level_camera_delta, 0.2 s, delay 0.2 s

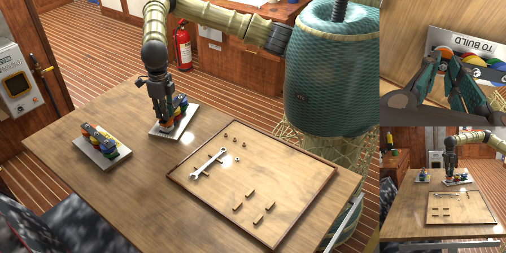R -154 708 926, 0 100 0, 44 0 90, 18. Camera 1653, -6 64 76, 100 9 0

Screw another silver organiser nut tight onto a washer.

R500500500501404500500
